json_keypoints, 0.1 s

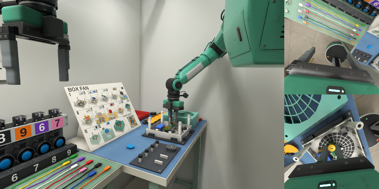R 343 -449 59, 0 0 -100, -85 53 0, 24. L 529 228 322, 0 0 -100, 0 -100 0, 110. Base. Camera 228 511 336, 29 -95 -13, -96 -30 1
{"right": {"points": [342.6, -449.9, 178.7, 361.5, -461.2, 58.6, 324.0, -437.8, 58.7]}, "left": {"points": [529.5, 227.9, 442.1, 529.2, 163.0, 322.0, 529.2, 293.0, 322.1]}, "base": [0.0, 0.0, 0.000]}

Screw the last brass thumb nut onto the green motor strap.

{"right": {"points": [342.5, -449.0, 177.7, 367.8, -463.9, 57.7, 317.2, -433.1, 57.8]}, "left": {"points": [529.5, 228.1, 442.1, 529.1, 163.1, 322.1, 529.1, 293.1, 322.1]}}
